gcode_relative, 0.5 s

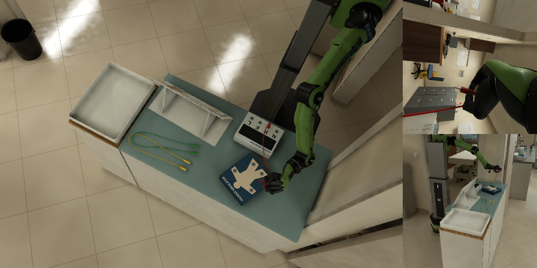R -8 -827 1091, -81 -51 -28, 37 -83 41, 1, tips 19 34 106, 18 57 108, 6 44 65, -10 42 57. Base. Camera -117 -1302 2526, -15 36 -92, 90 44 3

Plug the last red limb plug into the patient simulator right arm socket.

G91 G1 X-0.6 Y-0.4 Z-54.5 A0.7 B-0.4 C-0.1 S0.5
